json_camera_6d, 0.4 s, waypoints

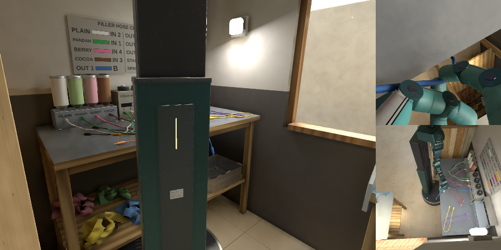R 37 -19 1090, 42 90 14, 88 -37 -30, 16, tips 0 29 106, 8 5 147, -9 5 148. Base. Camera 298, 1 -97 -25
{"arm": {"position": [0.037, -0.019, 1.090], "rotation": [0.219, -0.248, 0.944, 0.879, -0.370, -0.301], "gripper": 0.016, "thumb": [0.000, 0.029, 0.106], "index": [0.008, 0.005, 0.147], "middle": [-0.009, 0.005, 0.148]}, "base": [0.000, 0.000, 0.000]}

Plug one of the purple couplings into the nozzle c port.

{"arm": {"position": [0.074, -0.113, 1.103], "rotation": [-0.069, -0.253, 0.965, 0.681, -0.719, -0.140], "gripper": 0.017, "thumb": [0.000, 0.029, 0.106], "index": [-0.010, -0.005, 0.134], "middle": [0.010, -0.006, 0.134]}, "base": [0.000, 0.000, 0.000]}
